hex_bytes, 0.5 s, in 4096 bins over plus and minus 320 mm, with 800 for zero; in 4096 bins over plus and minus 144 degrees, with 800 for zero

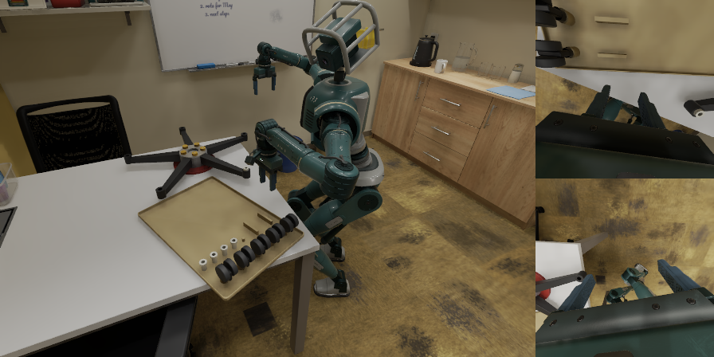R -20 501 1600, -1 100 0, 77 1 63, 110. L -6 605 868, 0 100 1, -59 -1 81, 50. Base. Camera 733, 0 56 83, 100 1 0

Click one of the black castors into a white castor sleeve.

80080080080080080000087F62A7D87FE7FA4F485B800800800
